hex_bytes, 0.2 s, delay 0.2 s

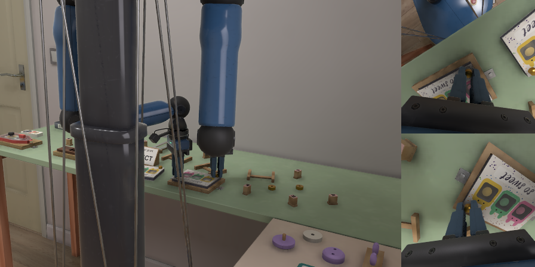R 68 481 1307, 0 100 1, -98 0 -20, 13. L -65 476 1288, 0 100 0, -37 0 93, 13. Base. Camera 516, 1 25 97, 100 -3 0

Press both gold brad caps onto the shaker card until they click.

800800800800800800FFF802806844800800800FFF800800800
